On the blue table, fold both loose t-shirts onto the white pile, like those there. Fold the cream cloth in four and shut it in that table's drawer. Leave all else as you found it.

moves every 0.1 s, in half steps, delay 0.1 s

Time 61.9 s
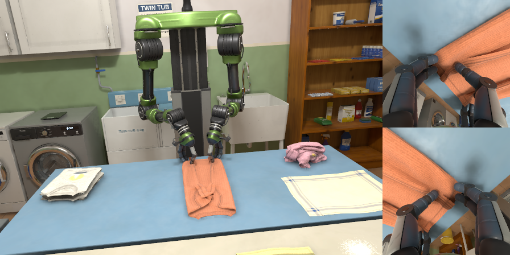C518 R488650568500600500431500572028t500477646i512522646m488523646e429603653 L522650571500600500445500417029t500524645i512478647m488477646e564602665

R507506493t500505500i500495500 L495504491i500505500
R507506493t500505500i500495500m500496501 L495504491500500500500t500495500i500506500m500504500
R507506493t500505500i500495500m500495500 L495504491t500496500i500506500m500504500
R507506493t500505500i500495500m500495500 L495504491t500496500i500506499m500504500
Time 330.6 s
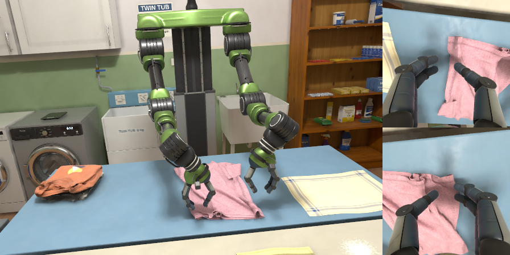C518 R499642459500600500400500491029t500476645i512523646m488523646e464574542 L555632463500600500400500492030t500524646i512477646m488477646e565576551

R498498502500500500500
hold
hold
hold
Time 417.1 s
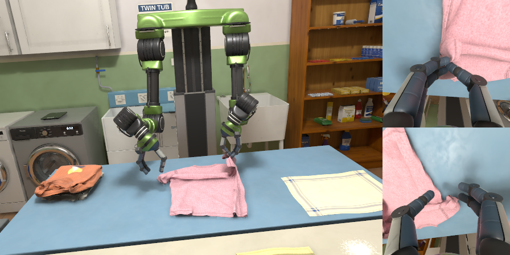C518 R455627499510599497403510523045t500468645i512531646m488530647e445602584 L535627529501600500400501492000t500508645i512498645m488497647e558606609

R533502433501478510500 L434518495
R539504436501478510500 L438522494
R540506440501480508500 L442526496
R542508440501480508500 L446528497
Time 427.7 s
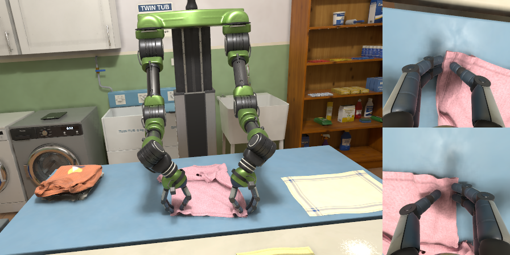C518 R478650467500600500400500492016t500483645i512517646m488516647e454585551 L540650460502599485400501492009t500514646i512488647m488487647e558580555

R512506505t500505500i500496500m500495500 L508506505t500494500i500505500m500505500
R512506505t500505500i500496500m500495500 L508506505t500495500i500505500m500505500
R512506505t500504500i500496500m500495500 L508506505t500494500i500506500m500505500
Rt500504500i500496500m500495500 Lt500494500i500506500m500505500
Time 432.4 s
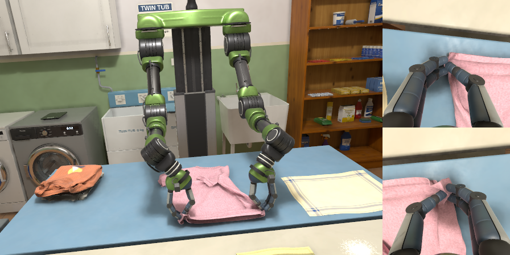C518 R483645450502597476400500491000t500493644i512507646m488508646e456582549 L555644455502597476400500491000t500506646i512495647m488498645e565581556

R500500502 L488464503
L482460502
L476462502
R500498502498500500500 L468468501500500496500
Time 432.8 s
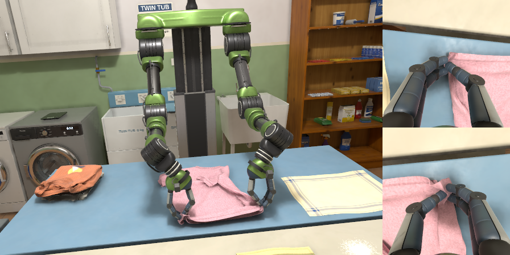C518 R483646450502597476400500491000t500493644i512507646m488508646e456582548 L553639455502597475400500491000t500506646i512495647m488498645e563582557

L462474500501500492500
L456480500501500490500
L456484500501498490500
L454488497499498490500
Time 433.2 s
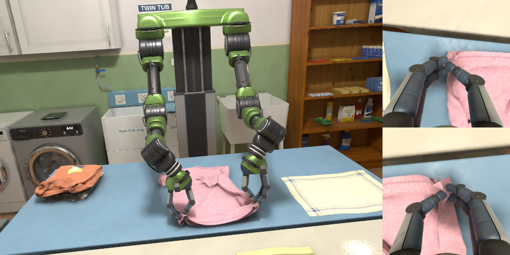C518 R483646450502597475400500491000t500493644i512507646m488508646e456582549 L547636454506597476400504491000t500506646i512495647m488498645e560581556

L454490497499498490500
L452496499501500490500
L454500499501498490500
L456510500501498488500
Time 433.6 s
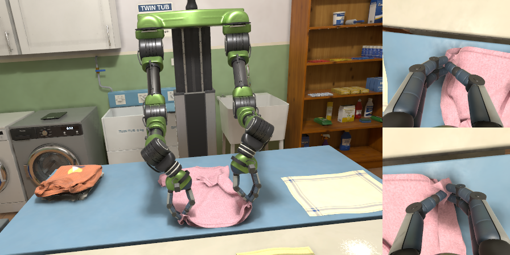C518 R483646450502597475400500491000t500493644i512507646m488508646e456582549 L540634454511596476401509490000t500506646i512495647m488498645e555580555

L460518500499498488500
L462526500499500488500
L466530499499500488500
R500500502 L470532499
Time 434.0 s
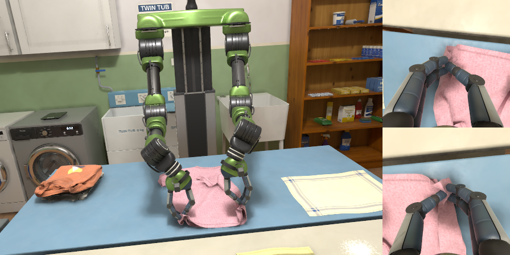C518 R483646450502597475400500491000t500493644i512507646m488508646e456582549 L534638453518596477402516490000t500506645i512495647m488498645e551579554

R500502502 L474534501501498494500
R500504502 L480532502
R500506502 L486528503
L492522501
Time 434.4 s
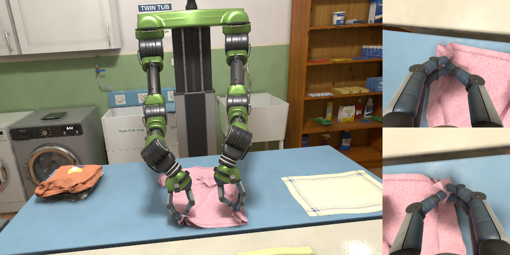C518 R483646450502597475400500491000t500493644i512507646m488508646e456582549 L530643453522595477403519489000t500506645i512495647m488498645e548577553

R500504504 L494516503
L498510504
hold
hold
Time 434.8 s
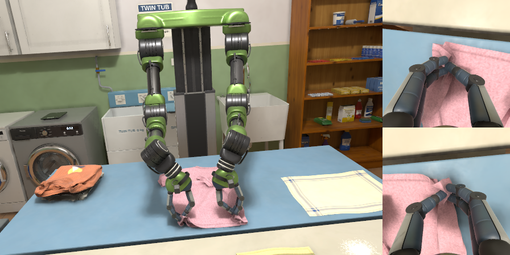C518 R483647450502597475400500491000t500493644i512507646m488508646e456582549 L529646453522595477403519489000t500506645i512495647m488498645e548576552

R502498502
Li500512495
Lt500487494
hold
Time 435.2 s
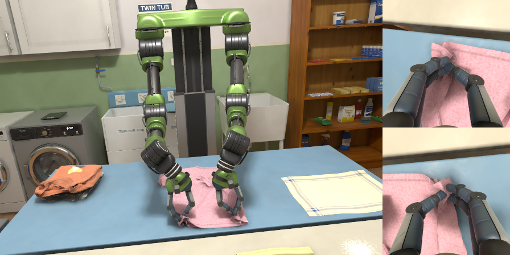C518 R483647450502597475400500491000t500493644i512507646m488508646e456582549 L529646453522595477403519489000t500504645i512499646m488496645e548576552

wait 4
Lt500490495i500506497m500506498
Lt500500498i500497499m500498500
Lt500511500i500487500m500489501
Lt500515500i500485500m500486501
Lt500515501i500487501m500486501
Lt500508501i500492501m500493501
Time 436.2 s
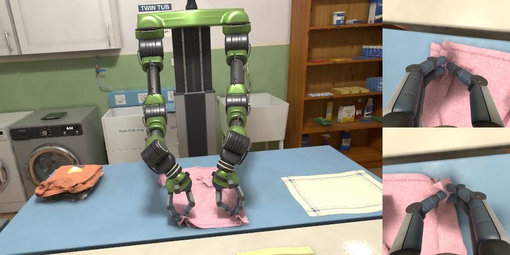C518 R483647450502597475400500491000t500493644i512507646m488508646e456582549 L529646453522595477403519489011t500515645i512487646m488486646e548576552

Lt500502500m500497500
hold
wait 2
L496498504500502502500
L489498505499502506500
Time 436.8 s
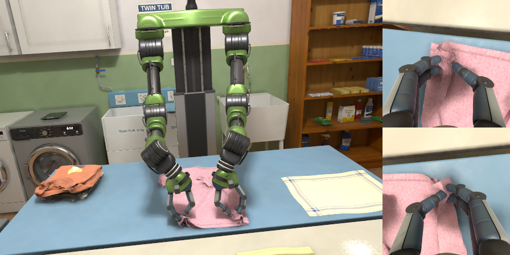C518 R483647450502597475400500491000t500493644i512507646m488508646e456582549 L528646453521595477402519489020t500519645i512482647m488482647e548576552

L479496506499502512500
L471496505498502518500
L465496506498502520500
L465494506498502520500
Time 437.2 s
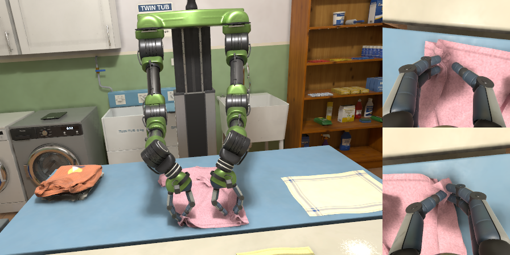C518 R483647450502597475400500491000t500493644i512507646m488508646e456582549 L524646453514596476401512490020t500519645i512482647m488482647e548577553

L465490508500504520500
L469484511500504518500
L476478516503502514500
L484474518
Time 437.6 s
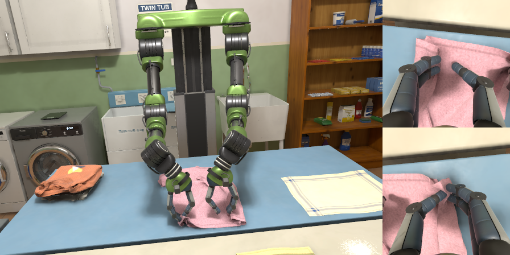C518 R483647450502597475400500491000t500493644i512507646m488508646e456582549 L519644454504597476400502492020t500519645i512482647m488482647e548578554

L490468521504500504500
L494466523504500502500
L498464524504500500500
L500466524504500500500
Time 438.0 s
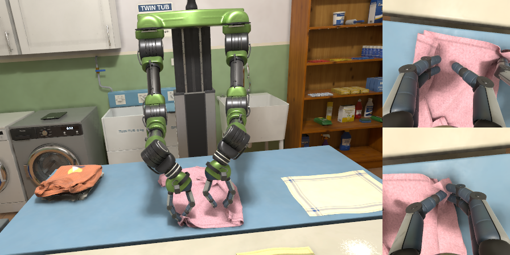C518 R483647450502597475400500491000t500493644i512507646m488508646e456582549 L517639457502598478400500492020t500519645i512482647m488482647e548581557

L500470520
L500474518504500500500
L501480514
L501484512
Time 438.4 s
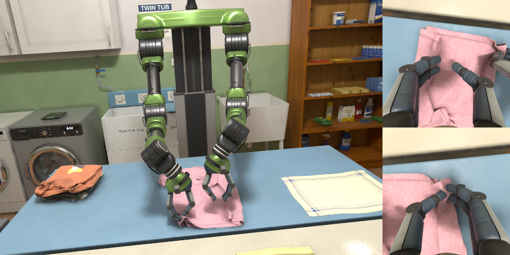C518 R483647450502597475400500491000t500493644i512507646m488508646e456582549 L517635460502598480400500492020t500519645i512482647m488482647e549583559

hold
hold
hold
hold
R502496502500500498500 L502494516t500503500i500497500m500497500
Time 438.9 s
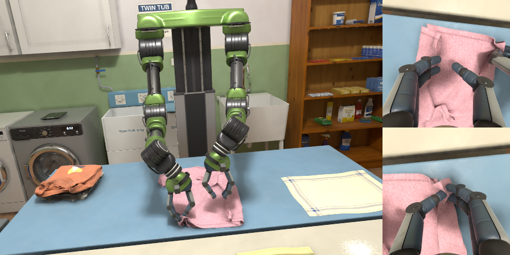C518 R483647450502597475400500491000t500493644i512507646m488508646e456582549 L517634461502598480400500492020t500519645i512482647m488482647e549583559

R502496502500500496500 L503490534504500502500
R500496502503500492500 L502484561506498505500m500498500
R500496504503500490500 L500482580509498507500
R498496504503498488500 L496480594509498509500
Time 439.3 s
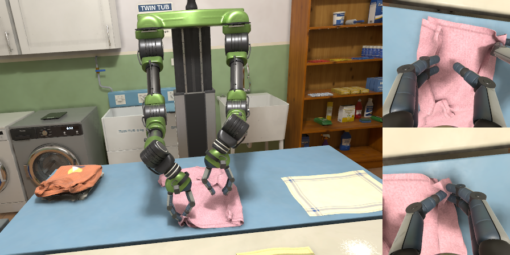C518 R483647450505597476400503491000t500493644i512507646m488508646e455582548 L517632468500599483400498491026t500522645i512479647m488479647e550588565

R498496504503498486500 L492482600511498509500
R498496502503498486500 L488484601513498509500
R500496502504498484500 L486486601513498509500
R500496502504498484500 L482490601513498509500
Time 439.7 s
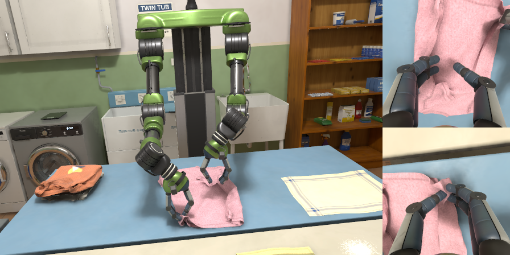C518 R483647450513597478401511490000t500493644i512507646m488508646e453580546 L516630484495599489401494490026t500522645i512479647m488479647e551595576

R498496502504498484500 L478494600513498511500
R498496502503498486500i500480490 L472498600511498511500
R500496502503500488500 L464502597507496509500
R500496502503500492500 L456504594505494509500
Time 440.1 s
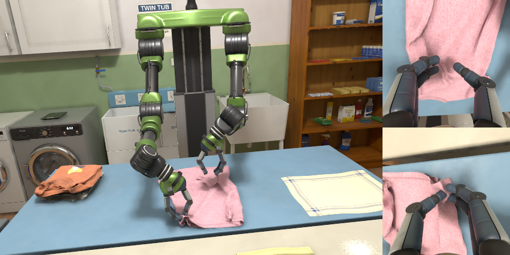C518 R483647450521596480402519490000t500493644i512507646m488508646e451579545 L511629500489599494401489488026t500522645i512479647m488479647e552600587

R500496504503500492500 L451506589505494507500
R500496504503498492500 L445508585505494507500
R500498504503498492500 L440510580503494506500
R500496502503498492500 L432514575503494508500
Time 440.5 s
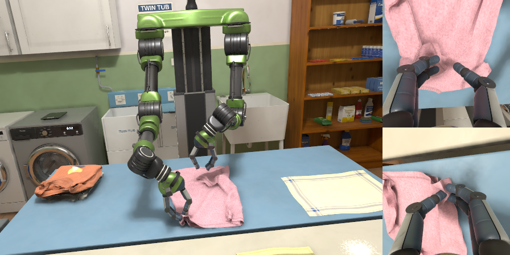C518 R483646450525595482403523490000t500493644i512507646m488508646e451577543 L503631513486599496402486484026t500522645i512479647m488479647e552603598

R500498502503500492500 L426514571503494508500
R500496502503500492500 L421516560505494509500
R500498502501500492500 L416516552505494509500
R500496502501498494500 L412520539504496504500
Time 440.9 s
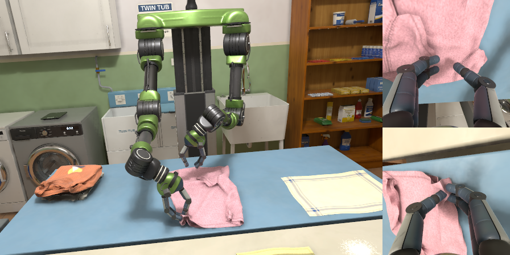C518 R483646450529594484404528490000t500493644i512507646m488507646e450575541 L490633523482598498404482480026t500522645i512479647m488479647e552605604

R500498502 L407522529502498500500
L403524520500498496500
L404526516500500496500
L414524513500500496500
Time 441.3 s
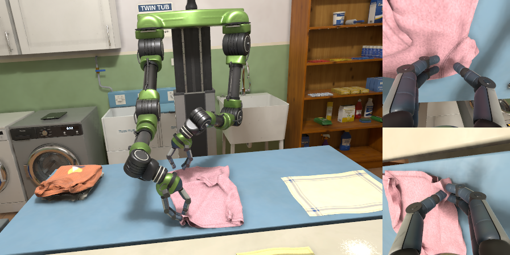C518 R483646450531594484405529489000t500493644i512507646m488507646e449574541 L475637527483599499404483479026t500522645i512479647m488479647e547604602

L429522511
L447516507498500498500
L461512506
L478506504
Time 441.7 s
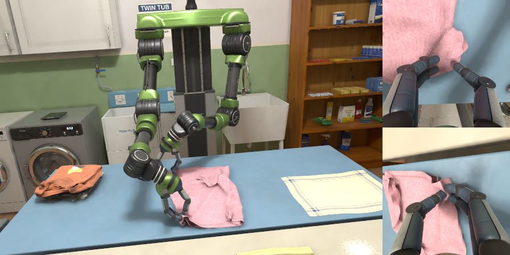C518 R483646450531594484405529489000t500493644i512507646m488507646e449574541 L465641528485599499403485479026t500522645i512479647m488479647e543603600

L488502503500500500500
hold
hold
hold
